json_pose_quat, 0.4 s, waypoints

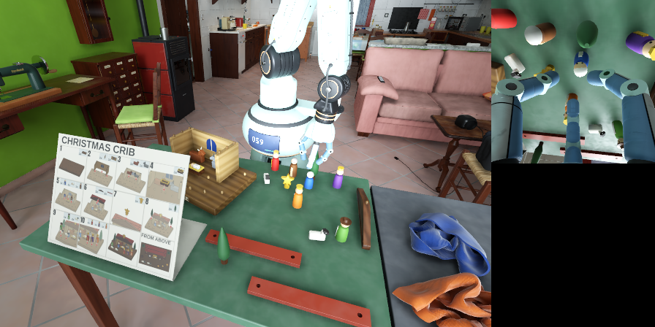R 174 232 112, 3 -11 -99, 30 95 -10, 42, tips 0 -29 147, 25 14 147, -25 15 146. Base. Camera 899 433 559, -71 -45 -54, -54 84 0
{"arm": {"position": [0.174, 0.232, 0.112], "rotation": [0.025, 0.150, 0.987, -0.053], "gripper": 0.042, "thumb": [0.000, -0.029, 0.147], "index": [0.025, 0.014, 0.147], "middle": [-0.025, 0.015, 0.146]}, "base": [0.000, 0.000, 0.000]}

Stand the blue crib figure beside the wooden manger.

{"arm": {"position": [0.169, 0.237, 0.047], "rotation": [0.017, 0.092, 0.994, -0.049]}}
